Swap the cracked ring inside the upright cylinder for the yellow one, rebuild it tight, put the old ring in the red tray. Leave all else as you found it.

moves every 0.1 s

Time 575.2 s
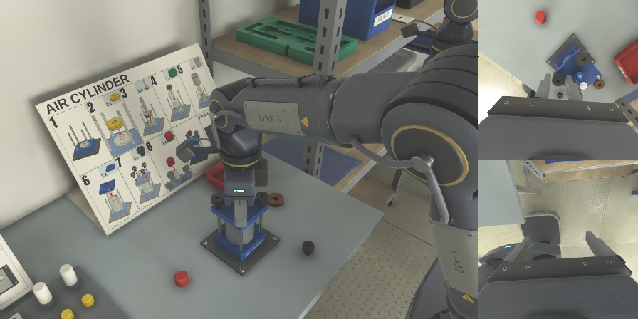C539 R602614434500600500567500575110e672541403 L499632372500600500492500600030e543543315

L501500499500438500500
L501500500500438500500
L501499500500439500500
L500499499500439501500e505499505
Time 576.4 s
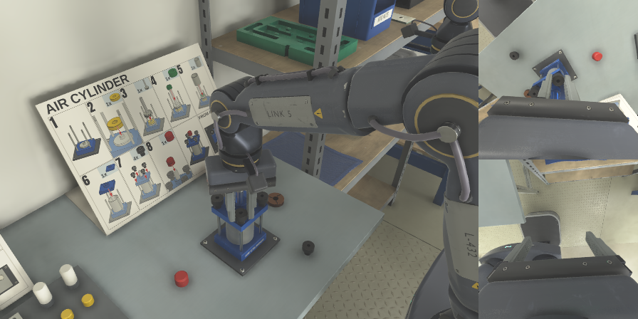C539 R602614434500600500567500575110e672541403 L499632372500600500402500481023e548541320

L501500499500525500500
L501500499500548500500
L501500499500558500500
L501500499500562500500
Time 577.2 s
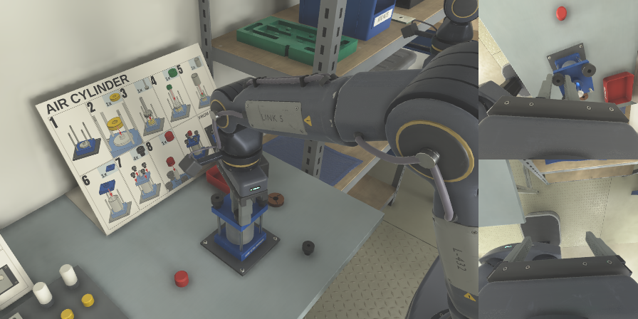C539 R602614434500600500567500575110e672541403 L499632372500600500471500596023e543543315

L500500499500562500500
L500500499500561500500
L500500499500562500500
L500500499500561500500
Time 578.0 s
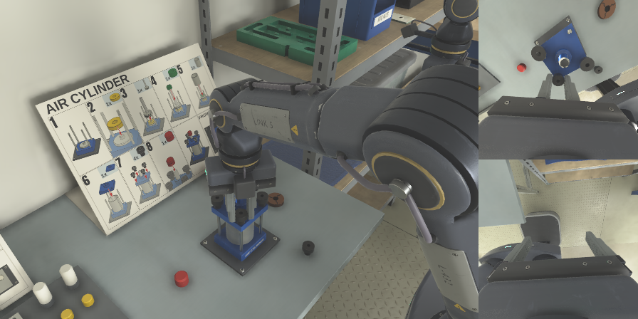C539 R602614434500600500567500575110e672541403 L499632372500600500600500507023e538545310

L501500499500562500500
L501500500500563500500
L501500500500564500500
L501500499500563500500
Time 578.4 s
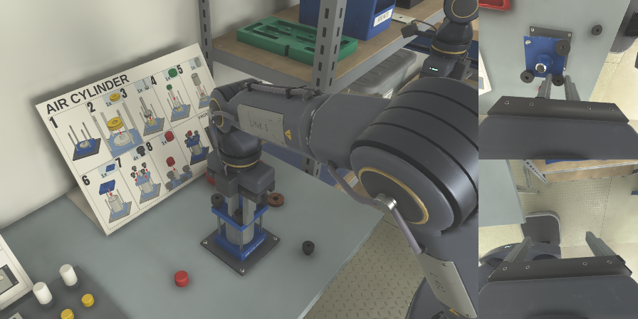C539 R602614434500600500567500575110e672541403 L499632372500600500568500427025e535547308

L501500499500563500500
L501500499500558500500
L501500499500539500500
hold
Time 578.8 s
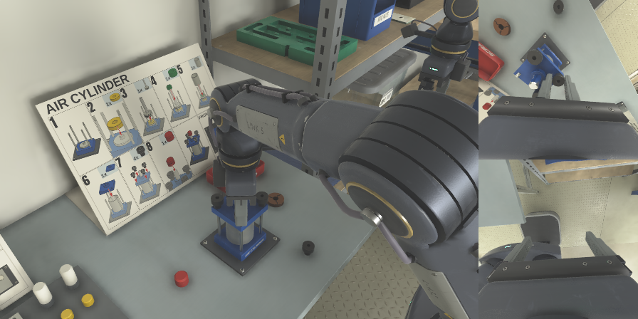C539 R602614434500600500567500575110e672541403 L499632372500600500499500400024e533548306

hold
L501499499500501500500
hold
L501499499500501500514
L501499499500501500507
hold
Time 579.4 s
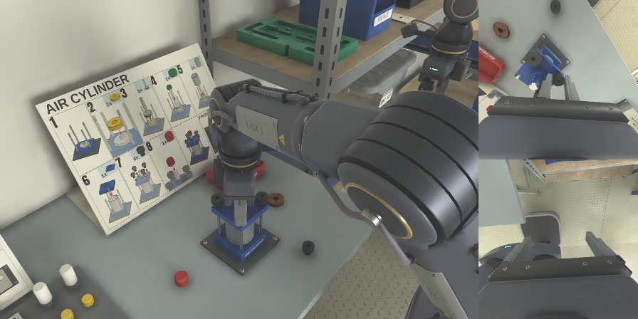C539 R602614434500600500567500575110e672541403 L499632372500600500497500400029e533548306

hold
hold
hold
L500491500
L501481500500499500500
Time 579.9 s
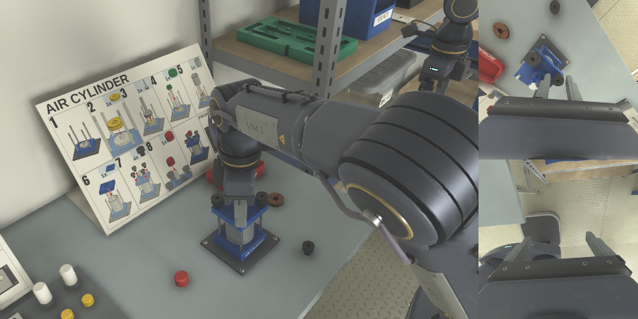C539 R602614434500600500567500575110e672541403 L499631372500600500496500400030e533548306

L503475500500497500500
L506476500500492500506
L515484501500478500500
L523493502500465500500
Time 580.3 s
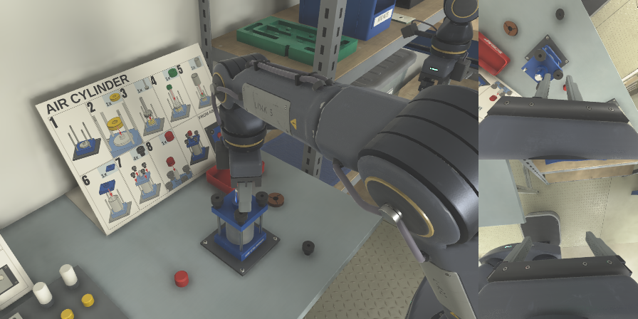C539 R602614434500600500567500575110e672541403 L502622372500600500512500401036e537546304

L531502503500454500500
L534509503500447500500
L533514503500443500500
L530517502500444500500
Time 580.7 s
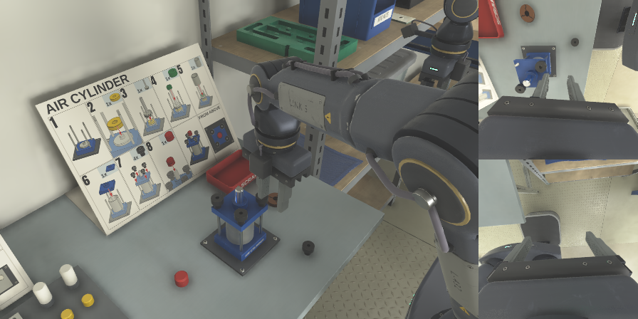C539 R602614434500600500567500575110e672541403 L515625374500600500575500434036e542543304

L527522502500444500500
L523525502500445500500
L522529502500443499500
L521529501501444499500
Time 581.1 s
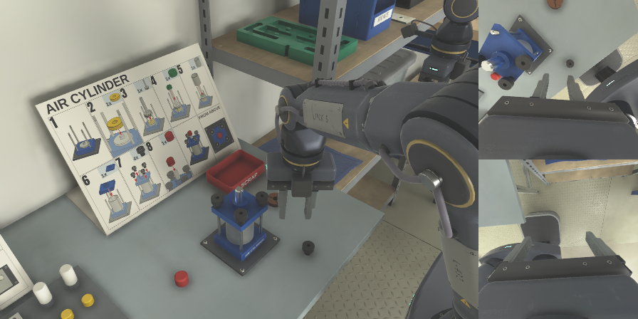C539 R602614434500600500567500575110e672541403 L525636375500600500600500508036e544542308

L521530501501444500500
L519529501500450500500
L513526501500465500500
L506519500500483500500
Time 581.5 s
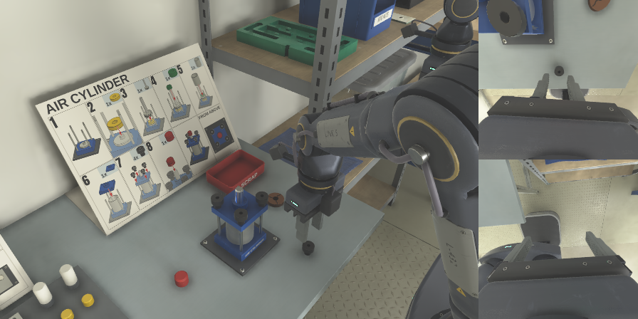C539 R602614434500600500567500575110e672541403 L532648375500600500571500570036e545542314

L503510500501493500500
L501504499
L500500499500500500500
L500499499
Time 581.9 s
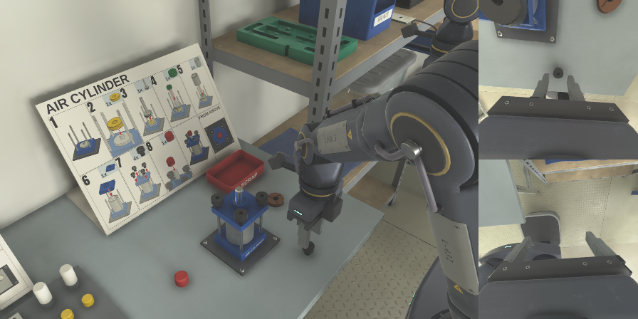C539 R602614434500600500567500575110e672541403 L533651375500600500567500575036e544543316

hold
hold
L500508499
L500516499
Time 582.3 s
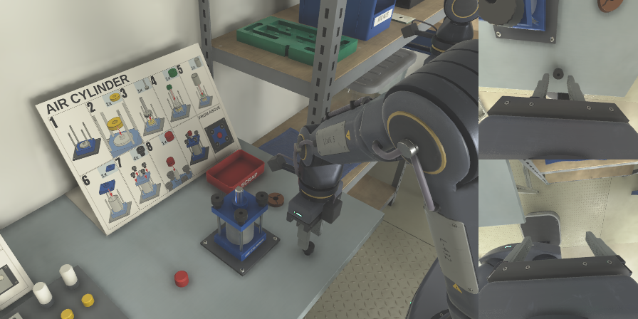C539 R602614434500600500567500575110e672541403 L533653375500600500567500574036e544543317

L500519500
L501517500
L501510499
hold
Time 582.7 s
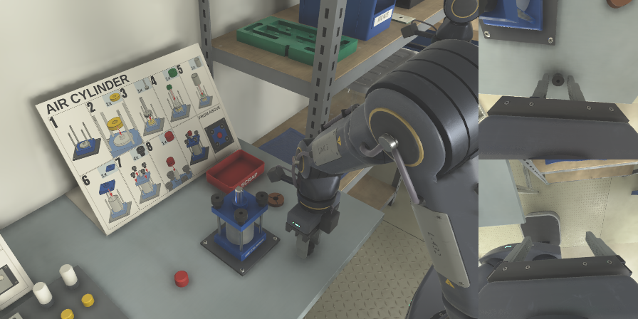C539 R602614434500600500567500575110e672541403 L533659376500600500567500574036e541545322

hold
L500499499500500500464
hold
hold
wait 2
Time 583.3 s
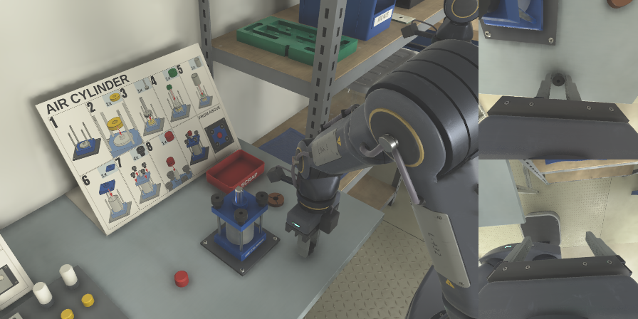C539 R602614434500600500567500575110e672541403 L533659375500600500567500574024e541545321

hold
hold
hold
L499490500500496500500
L497478501500489500500
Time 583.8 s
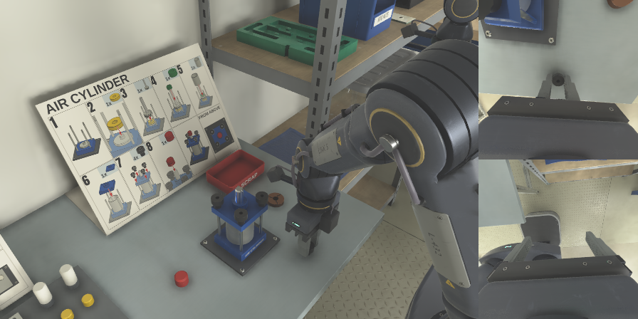C539 R602614434500600500567500575110e672541403 L532658376500600500565500576023e542544321

L491465504501471500500
L486457507500453500500
L482452509500443500500
L482453509500442500500
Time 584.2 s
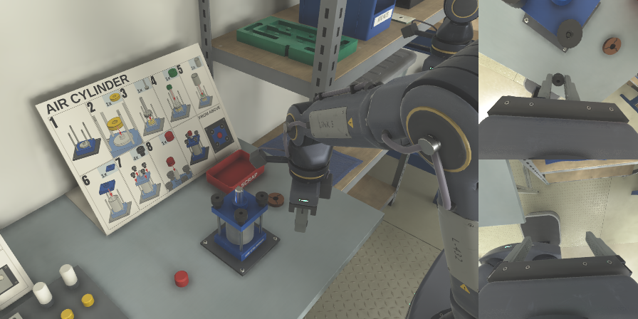C539 R602614434500600500567500575110e672541403 L527641378500600500511500599023e547541315

L482456509500444500500
L482460509500447500500
L478470511500451500500
L472479513500453500500
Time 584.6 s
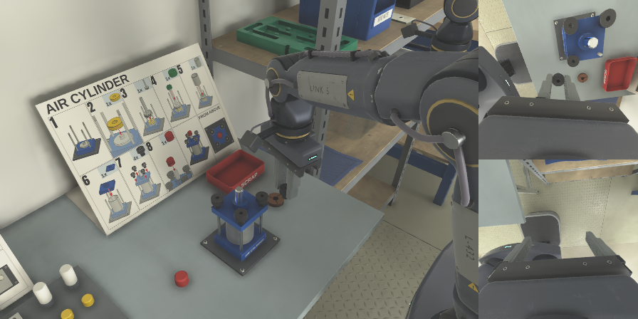C539 R602614434500600500567500575110e672541403 L519625383500600500438500579023e550540316

L464488517500450500500e490507526
L460493519500447500500
L463500517500452501500
L471506514500462501500
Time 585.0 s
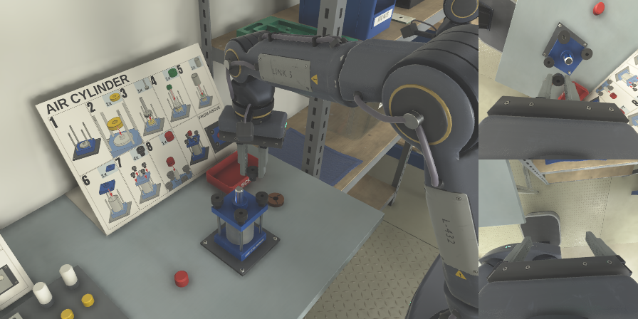C539 R601614434500600500567500575110e672541403 L503622391501600500402501518023e546544328

L482513508500476501500
L491516503500488501500
L498511500
L500504499
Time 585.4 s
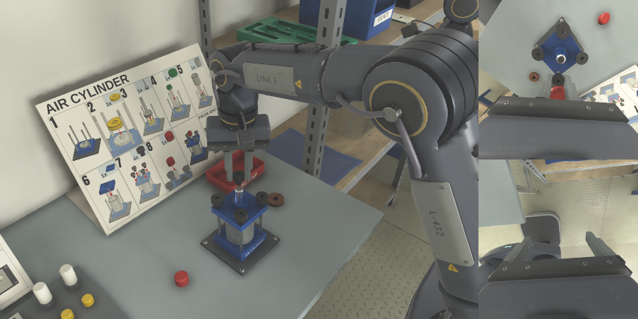C539 R602614434500600500567500575110e672541403 L498627393500600500400500494023e544546334

hold
hold
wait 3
L501503500
L500507500
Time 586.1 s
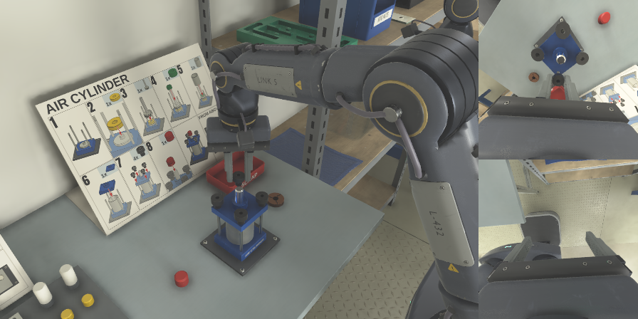C539 R602614434500600500567500575110e672541403 L498628393500600500400500495023e544546334

L500509499
L500508499501500500500
hold
hold
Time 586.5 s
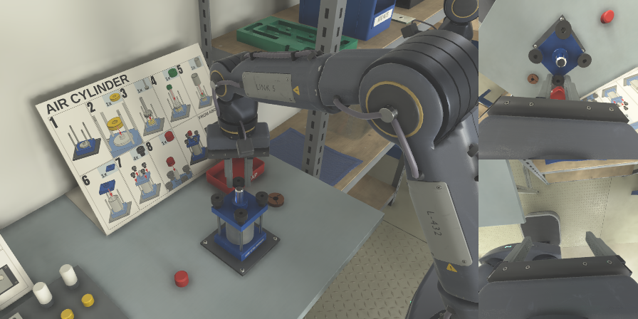C539 R602614434500600500567500575110e672541403 L498631393500600500400500495023e544547335

L501500500
hold
L501500500500504500500
L501500500500525500500
L501500500500547500500
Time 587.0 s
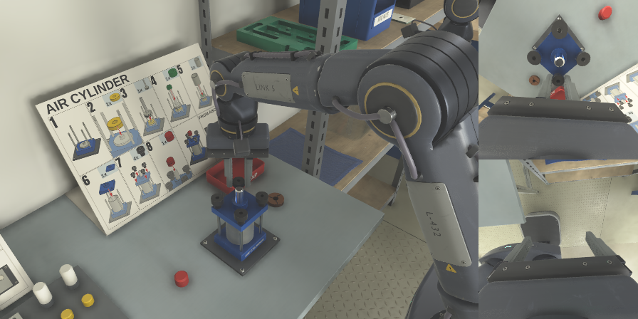C539 R602614434500600500567500575110e672541403 L498631393500600500400500510023e543547334

L501500500500558500500
L501500500500562500500
L501500500500562500500
L501500500500563500500
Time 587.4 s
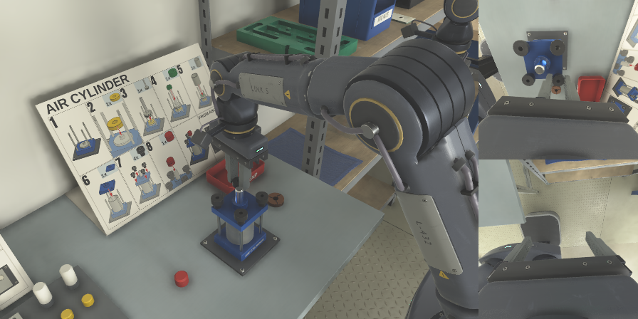C539 R602614434500600500567500575110e672541403 L498631393500600500442500582023e539548331

L501500499500563500500
L501500499500561500500
L501500499500562500500
L501500499500562500500
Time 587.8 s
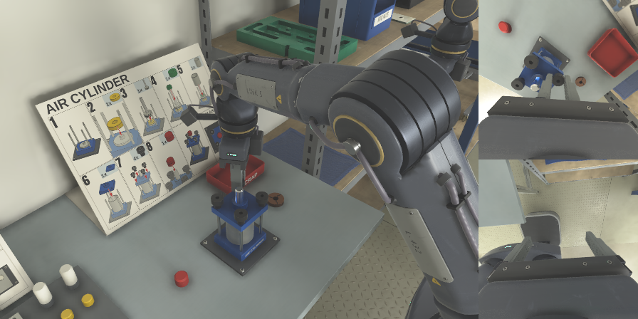C539 R602614434500600500567500575110e672541403 L498631393500600500529500596023e535550327

L501500499500562500500
L501500499500562500500e487508493
L501500499500562500500
L501500499500562500500
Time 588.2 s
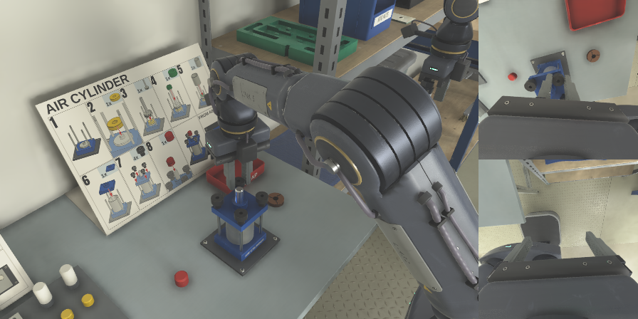C539 R602614434500600500567500575110e672541403 L498631393500600500593500537023e530552324

L501500499500561500500
L501500499500562500500
L501501499500562500500
L501501499500561500500
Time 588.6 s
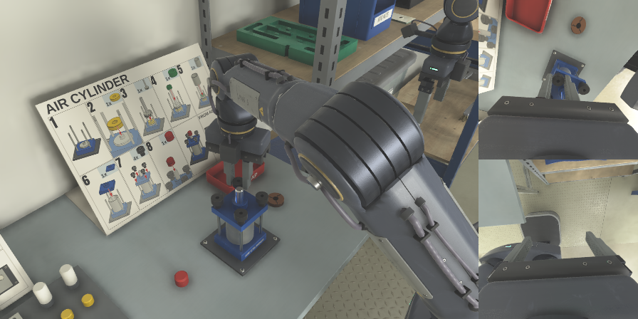C539 R602614434500600500567500575110e672541403 L498631393500600500587500450023e526555322

L501501499500561501500
L501501499500562501500
L501501499500561500500
L501501499500561500500e487511495
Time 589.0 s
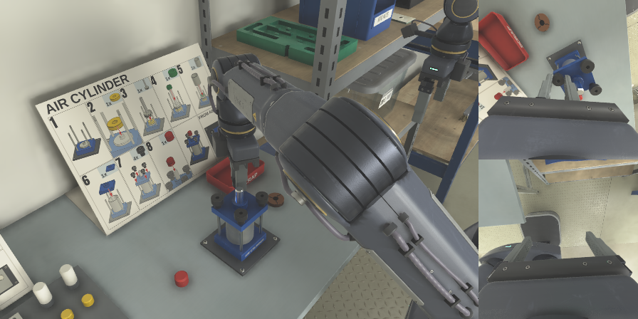C539 R602614434500600500567500575110e672541403 L498631393500600500516500401023e522558320

L501501499500563500500
L501501499500558500515
L501501499500537500507
L501501499500515500500
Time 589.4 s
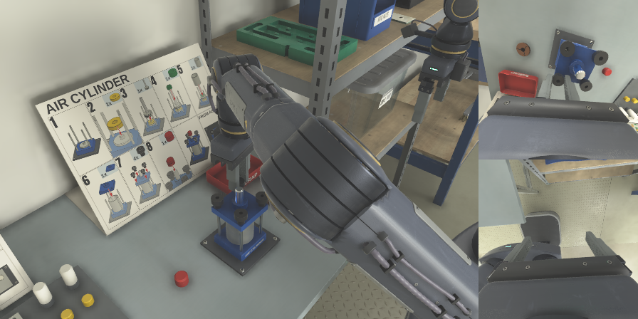C539 R602614434500600500567500575110e672541403 L498631393500600500443500418023e518561318

hold
L500500500500495500500
L500499500500474500500
L501499500500452500500
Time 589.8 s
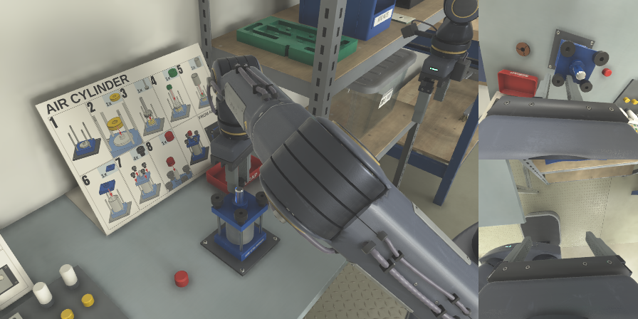C539 R602614434500600500567500575110e672541403 L498632393500600500454500411030e519561319

L501499499500441500500
L501499499500440500500
L500499499500438500500
L501499499500438500500
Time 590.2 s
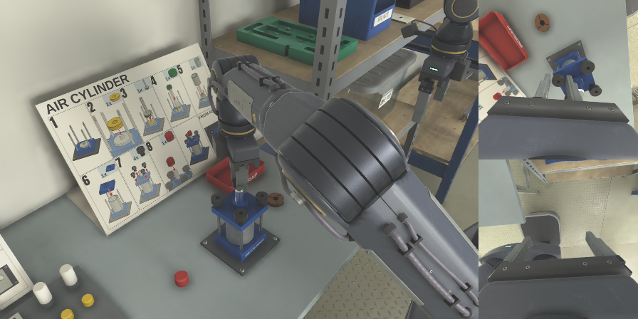C539 R602614434500600500567500575110e672541403 L498632393500600500539500408030e523557321

L501499500500439500500
L501499500500439500500
L500499499500439500500e507495504
L500499499500439500500
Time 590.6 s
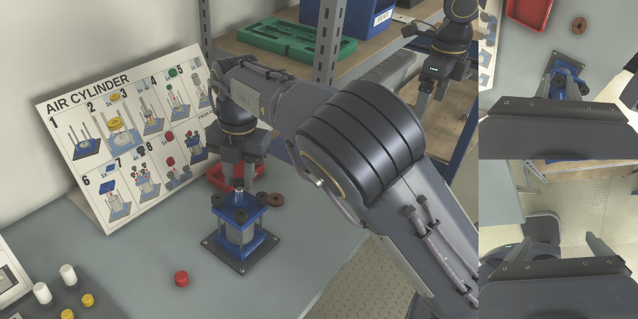C539 R602614434500600500567500575110e672541403 L498632393500600500596500473030e527554323

L500499499500439500500
L501499499500439500500
L501499499500439500500
L501499499500439500500
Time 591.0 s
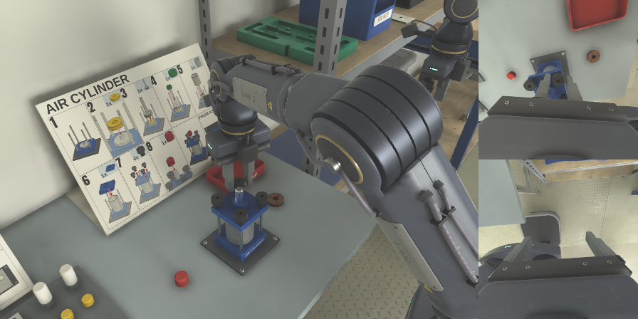C539 R602614434500600500567500575110e672541403 L498632393500600500581500559030e531552325

L500499500500439500500
L500499499500438500500
L500500499500439500500
L501499499500438500500
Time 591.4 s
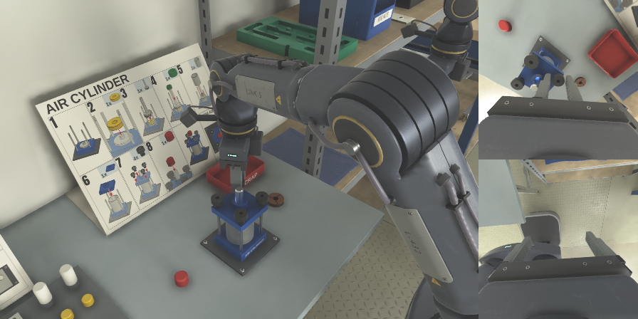C539 R602614434500600500567500575110e672541403 L498632393500600500504500600030e536550328

L501499499500439500500
L501499499500439500500
L500500499500438500500e508498506
L500500500500439500500
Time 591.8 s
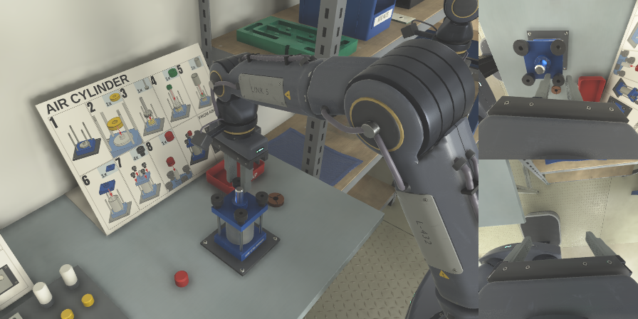C539 R602614434500600500567500575110e672541403 L498632393500600500425500566030e540548332

L500499499500439500500
L501499499500444501470
L501499499500464501500
L501500500501487500500
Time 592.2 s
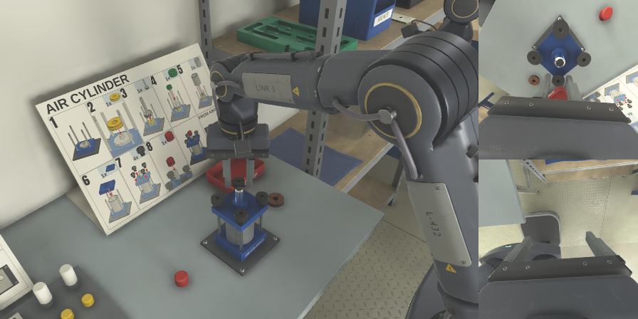C539 R602614434500600500567500575110e672541403 L498632393500600500400500497030e544547335

hold
L501500499500500500500
hold
L501500499500504500500
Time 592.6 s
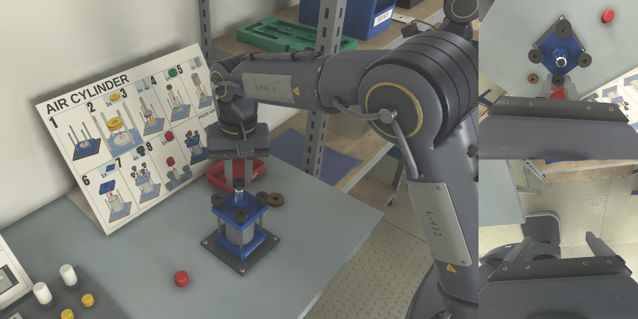C539 R602614434500600500567500575110e672541403 L498631393500600500400500495023e544547335

L501500499500525500500
L501500499500547500500
L501500499500559500500
L501500499500561500500
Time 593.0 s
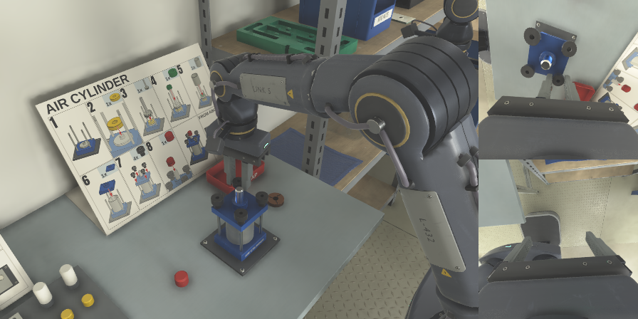C539 R602614434500600500567500575110e672541403 L498631393500600500419500559023e541548332

L501500499500561500500
L501500499500562500500
L500500499500562500500
L500500499500561500500
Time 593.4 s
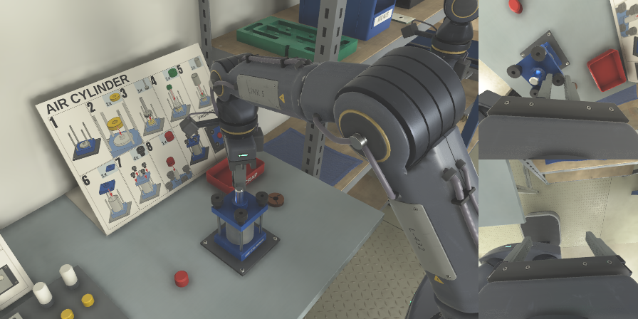C539 R602614434500600500567500575110e672541403 L498632393500600500495500600023e537549329

L500500499500562500500
L500500499500562500500
L501500499500562500500e487506492
L501500499500562500500
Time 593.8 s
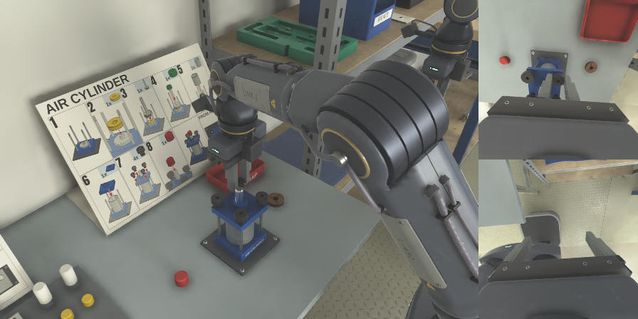C539 R602614434500600500567500575110e672541403 L498632393500600500575500566023e532551326

L501500499500562500500
L501500499500562500500
L501500500500561500500
L501500500500562500500
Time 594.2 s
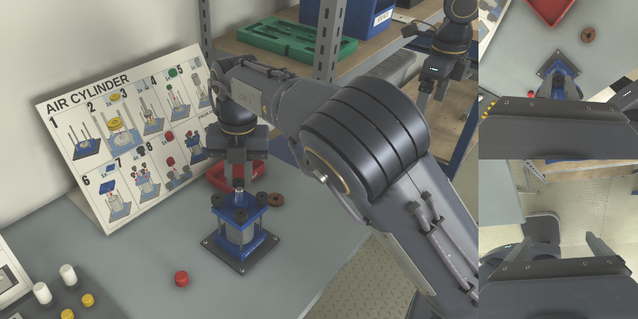C539 R602614434500600500567500575110e672541403 L498632393500600500598500482023e528554323

L501500500500562500500
L501500499500562500500
L501500499500561500500
L501500499500561500500
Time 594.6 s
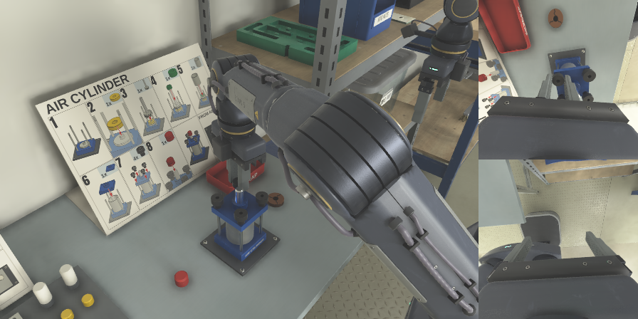C539 R602614434500600500567500575110e672541403 L498632393500600500547500412023e524556321

L501500499500561500500
L501500499500561500500e488511494
L501500499500562500500
L501500499500558500500
